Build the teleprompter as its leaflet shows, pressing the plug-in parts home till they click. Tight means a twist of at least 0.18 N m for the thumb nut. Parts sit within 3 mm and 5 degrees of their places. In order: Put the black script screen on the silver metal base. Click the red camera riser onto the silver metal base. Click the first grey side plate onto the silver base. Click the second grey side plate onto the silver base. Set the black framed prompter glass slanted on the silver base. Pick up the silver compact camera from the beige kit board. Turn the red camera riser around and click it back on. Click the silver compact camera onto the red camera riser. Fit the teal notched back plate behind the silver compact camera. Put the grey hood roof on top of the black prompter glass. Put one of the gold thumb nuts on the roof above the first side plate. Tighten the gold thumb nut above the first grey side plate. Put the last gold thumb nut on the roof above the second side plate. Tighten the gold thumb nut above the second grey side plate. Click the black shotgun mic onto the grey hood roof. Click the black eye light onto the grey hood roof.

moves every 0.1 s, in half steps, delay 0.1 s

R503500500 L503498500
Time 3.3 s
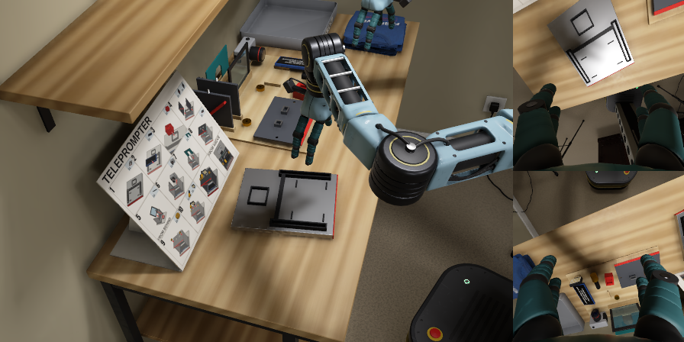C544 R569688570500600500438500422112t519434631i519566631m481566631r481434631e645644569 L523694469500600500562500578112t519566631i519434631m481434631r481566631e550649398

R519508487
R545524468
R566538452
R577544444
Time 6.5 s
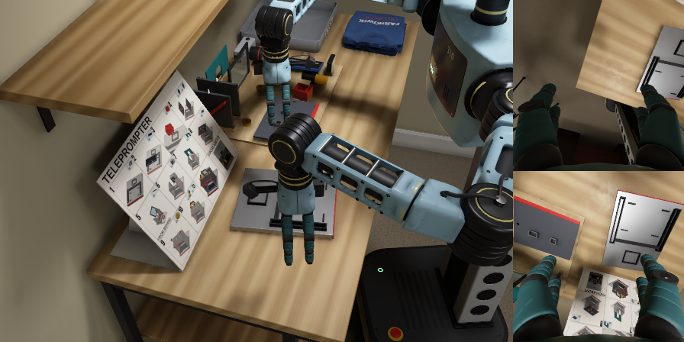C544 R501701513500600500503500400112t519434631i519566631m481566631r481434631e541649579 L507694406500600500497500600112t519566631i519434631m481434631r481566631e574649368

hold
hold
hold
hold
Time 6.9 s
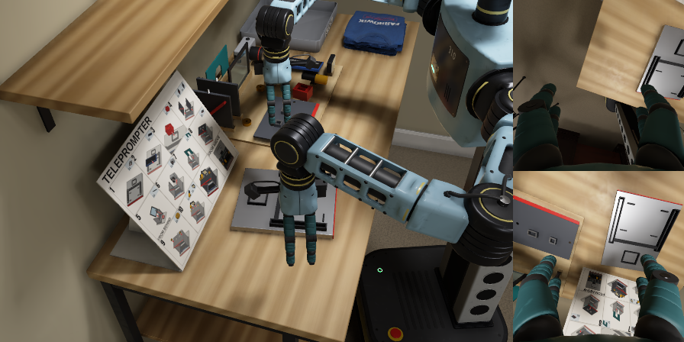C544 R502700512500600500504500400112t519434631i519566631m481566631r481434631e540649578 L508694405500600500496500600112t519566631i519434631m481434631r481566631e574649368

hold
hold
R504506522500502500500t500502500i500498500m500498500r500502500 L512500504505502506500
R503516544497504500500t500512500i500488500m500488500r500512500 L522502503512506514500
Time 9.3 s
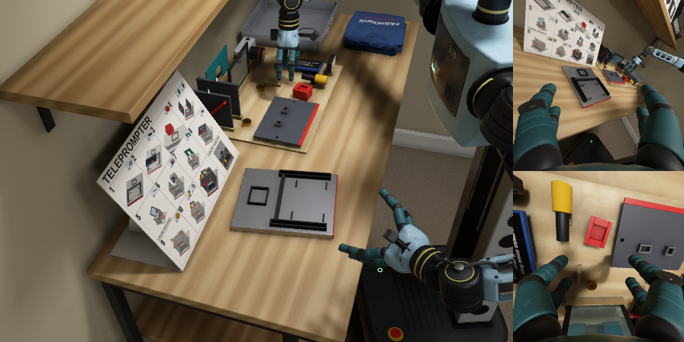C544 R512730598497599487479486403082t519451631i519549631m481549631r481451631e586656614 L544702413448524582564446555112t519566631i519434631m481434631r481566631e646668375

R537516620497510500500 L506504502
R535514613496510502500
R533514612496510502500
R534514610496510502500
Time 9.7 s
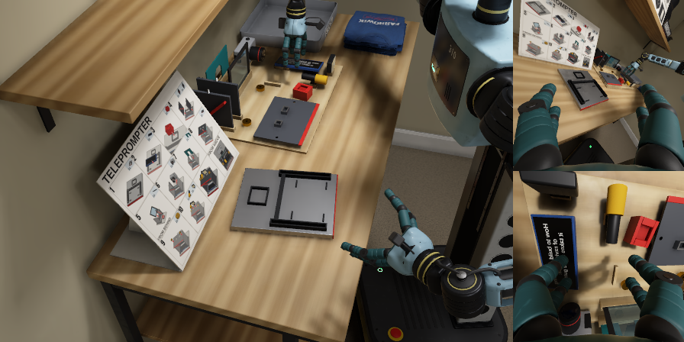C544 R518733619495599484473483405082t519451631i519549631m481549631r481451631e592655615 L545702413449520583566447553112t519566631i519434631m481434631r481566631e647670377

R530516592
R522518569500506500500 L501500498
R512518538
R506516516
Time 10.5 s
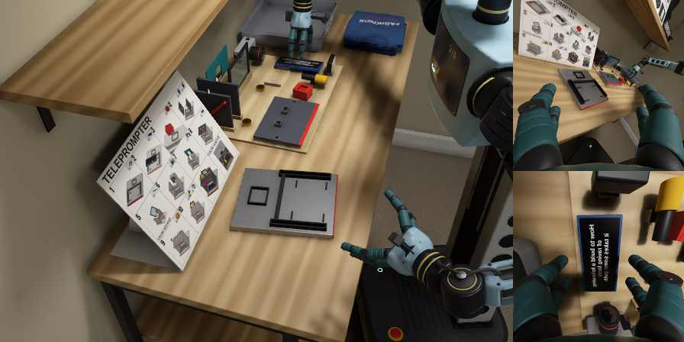C544 R523738636494598483469482407082t519451631i519549631m481549631r481451631e591656615 L545702413449520583566447553112t519566631i519434631m481434631r481566631e646670377

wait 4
R502496497 L504500498
hold
hold
hold
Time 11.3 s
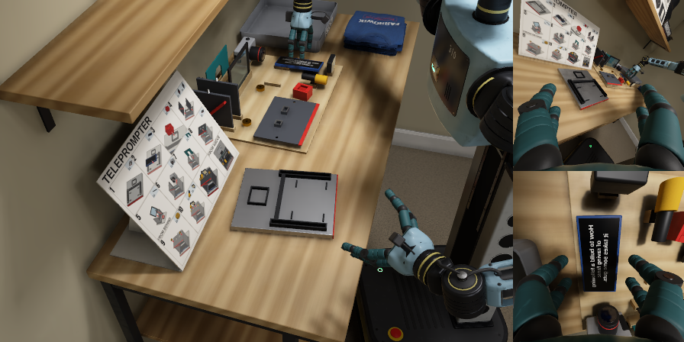C544 R523738635494598483469482407082t519451631i519549631m481549631r481451631e591656615 L546702413449520583566447553112t519566631i519434631m481434631r481566631e647670377

hold
R501520496
R499540492
R498554489
R499550492
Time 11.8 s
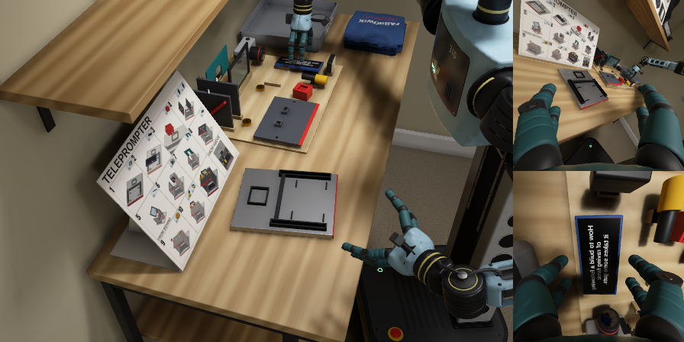C544 R523741635494598483469482407082t519451631i519549631m481549631r481451631e590657615 L546702413449520583566447553112t519566631i519434631m481434631r481566631e647670377

R499532494
hold
R501504498
hold
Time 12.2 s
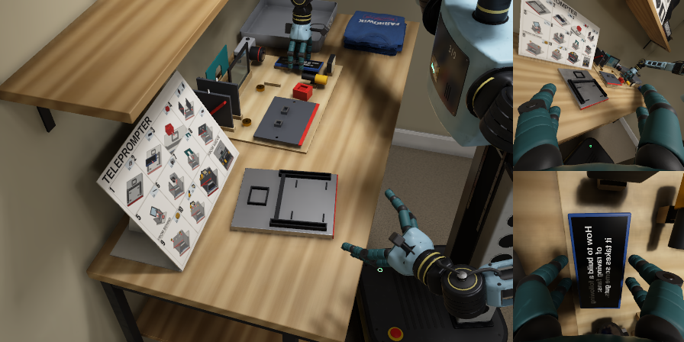C544 R522748634494598483469482407082t519451631i519549631m481549631r481451631e587659614 L546702413449520583566447553112t519566631i519434631m481434631r481566631e647670377

hold
R501498498t500504500i500494500m500494500r500506500
hold
Rt500504500
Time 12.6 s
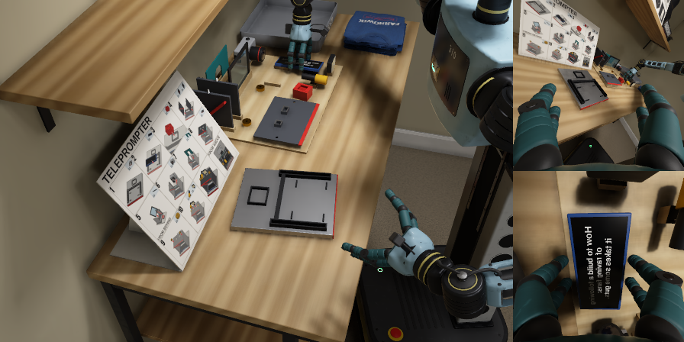C544 R522748634494598483469482407078t519452631i519547631m481547631r481453631e587659614 L546702413449520583566447553112t519566631i519434631m481434631r481566631e647670377

Rt500504500i500494500m500494500r500506500
Rt500504500i500495500m500495500r500506500
Rt500505500i500499500m500495500r500501500
Rt500505500m500500501
Rt500506500i500489500m500490500r500511500
Rt500512499i500477498m500478498r500522498
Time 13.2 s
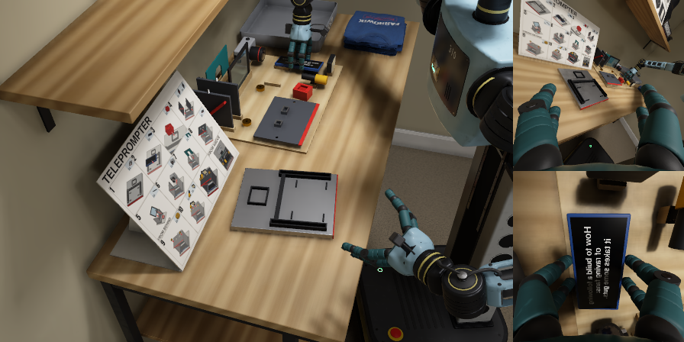C544 R522748634494598483469482407069t519457631i519543631m481542631r481456631e587659614 L546702413449520583566447553112t519566631i519434631m481434631r481566631e647670377

Rt500518498i500468495m500469494r500531495
R501496498i500470495
R501478498
R501458498m500472495
R501442496500498500500
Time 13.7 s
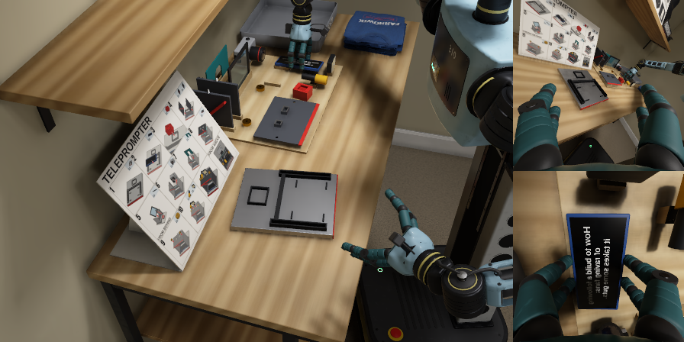C544 R522748634494598483469482407066t519458631i519540631m481540631r481458631e587659614 L546702413449520583566447553112t519566631i519434631m481434631r481566631e647670377

R498438489500494500500
R490448466500488500500
R480458442502480501500
R475468421503474500500
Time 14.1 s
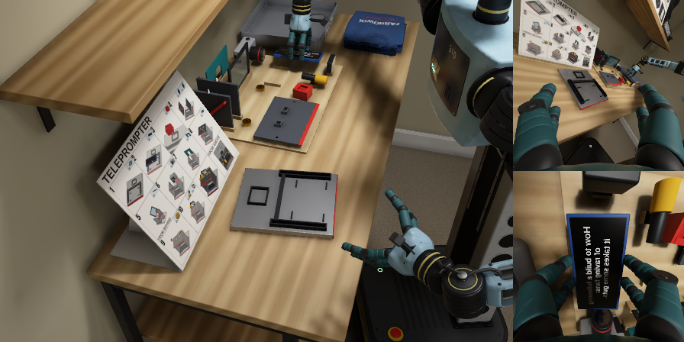C544 R522739633495598483471482406066t519458631i519541631m481540631r481458631e591656615 L546702413449520583566447553112t519566631i519434631m481434631r481566631e647670377

R474474413503470500500
R476478409503470500500
R479482412503470500500
R485486408503468500500
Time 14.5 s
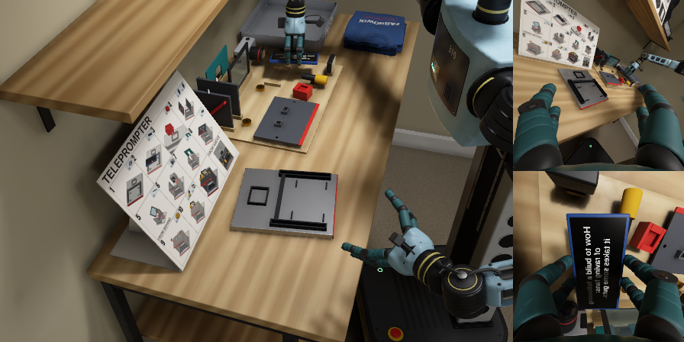C544 R517733617498599485488484402066t519458631i519541631m481540631r481458631e590656615 L546702413449520583566447553112t519566631i519434631m481434631r481566631e647670377

R488490403502468501500
R493494392502466501500
R496496384502464501500
R499498374503460502500
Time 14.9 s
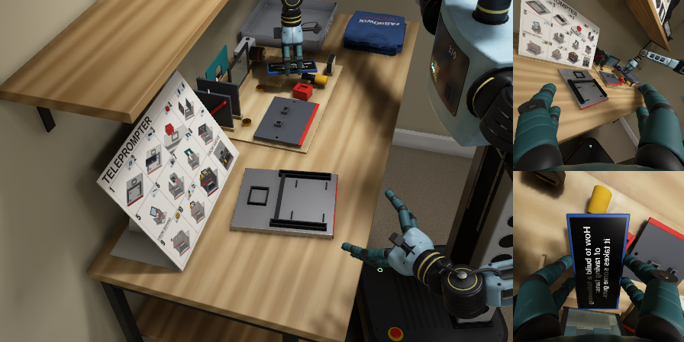C544 R514732600500599487508487401066t519458631i519541631m481540631r481458631e587656614 L546702413449520583566447553112t519566631i519434631m481434631r481566631e647670377

R500500370503458502500e458504490
R504502370503460502500e452504485
R504502377503462502500
R506502381503464502500
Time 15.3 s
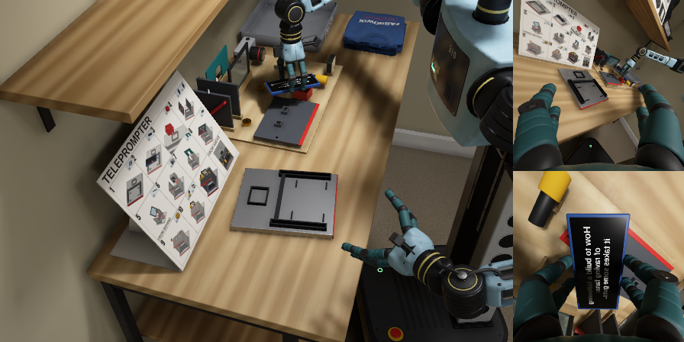C544 R514732578502599490532489406066t519458631i519541631m481540631r481458631e581657612 L546702413449520583566447553112t519566631i519434631m481434631r481566631e647670377

R505502386503464502500
R506504389503466502500
R506504389502466501500
R507504387500464503500e431510456
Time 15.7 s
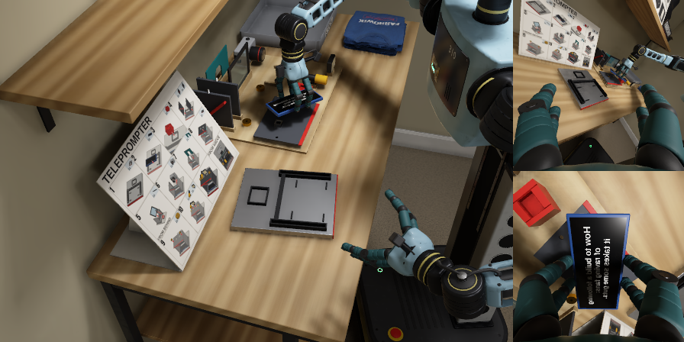C544 R514733559503600493550492414066t519458631i519541631m481540631r481458631e570660608 L545702413449520583566447553112t519566631i519434631m481434631r481566631e647670377

R508504383502464504500e428508449
R508504378502462504500e422510434
R507504373503460502500e422512427
R509504374503460502500e424516417
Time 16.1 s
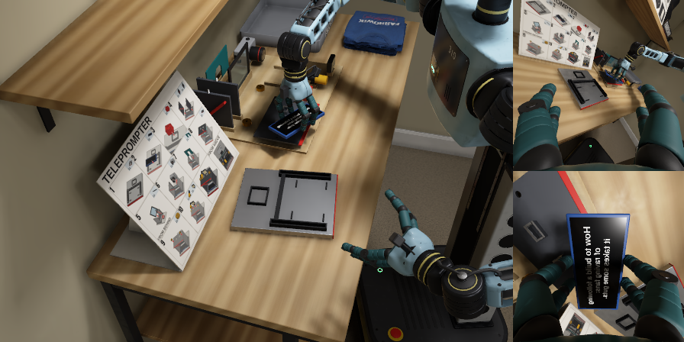C544 R515734536503600496570495429066t519458631i519541631m481540631r481458631e557662599 L546702413449520583566447553112t519566631i519434631m481434631r481566631e647670377

R508504378502462504500e433514415
R511504385502466504500e441510414 L502498501
R511504392500466503500
R510504399500468503500
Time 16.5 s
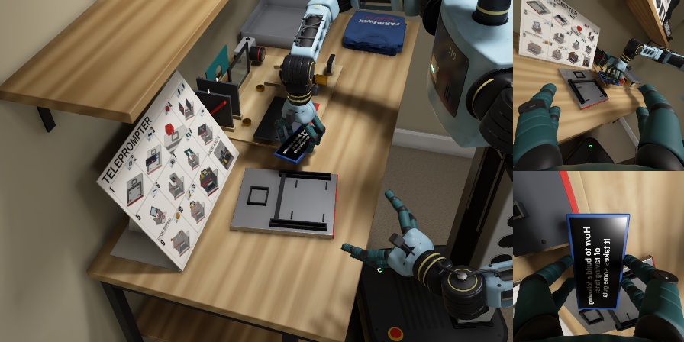C544 R516735514502600499585498447066t519458631i519541631m481540631r481458631e544664584 L545702413449520583566447553112t519566631i519434631m481434631r481566631e647670377

R510506404500470503500
R511506405499472504500
R514506404499472504500
R514508402499470504500
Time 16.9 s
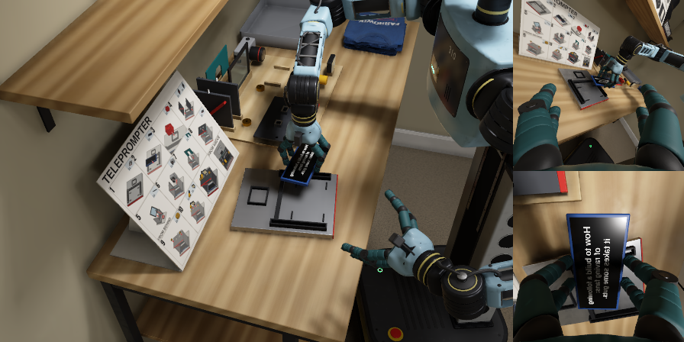C544 R517736498501600500592499462066t519458631i519541631m481540631r481458631e537666568 L545702413449520583566447553112t519566631i519434631m481434631r481566631e647670377

R514510402499470504500
R510516424499476504500
R508522451
R505524479499494502500
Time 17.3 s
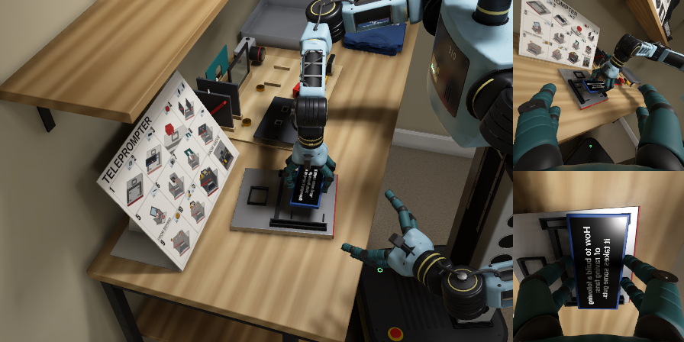C544 R520739479499600501598501481066t519458631i519541631m481540631r481458631e535669552 L545702413449520583566447553112t519566631i519434631m481434631r481566631e647670377

R503520495
R502512501499498502500
hold
hold
